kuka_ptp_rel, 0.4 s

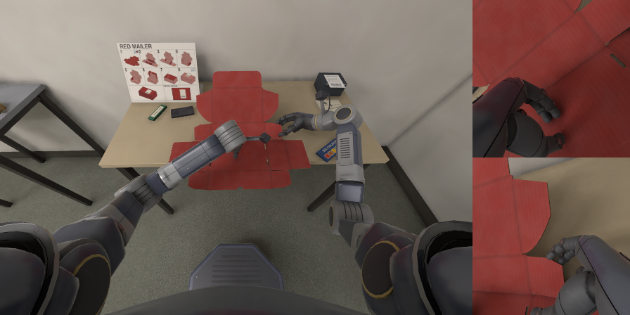R joints 32 40 -23 73 57 -80 25, 595 -185 820, -9 80 -59, 96 -9 -27, 68, tips 15 7 125, 26 92 125, 6 87 126, -10 40 66, -21 39 60. L joints 11 47 -65 92 13 -92 59, 506 2 778, -4 -1 -100, -100 -4 4, 21, tips 15 -29 125, 24 -64 125, 6 -66 125, -10 -40 66, -21 -39 59. Torso joints 468. Base. Head 0 55. Camera 103 -1 1318, 57 0 -82, 0 -100 0

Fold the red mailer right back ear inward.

R: PTP_REL {A1 3.84, A2 -8.46, A3 -1.84, A4 12.70, A5 0.95, A6 1.91, A7 -12.42}
R: GRIP(54.6)
R: SET_thumb({thumb_x 0.0, thumb_y 7.2, thumb_z 0.0})
R: SET_index({index_x -0.5, index_y -1.1, index_z 0.0})
R: SET_middle({middle_x -0.1, middle_y -2.8, middle_z -0.1})
R: SET_ring({ring_x 0.0, ring_y 0.0, ring_z -2.6})
R: SET_little({little_x -0.2, little_y 0.0, little_z -2.7})
L: PTP_REL {A1 0.03, A2 0.03, A3 0.06, A4 -0.12, A5 0.09, A6 0.10, A7 -0.09}
L: GRIP(27.0)
L: SET_index({index_x 0.5, index_y 1.0, index_z 0.0})
L: SET_middle({middle_x -0.3, middle_y 1.1, middle_z 0.5})
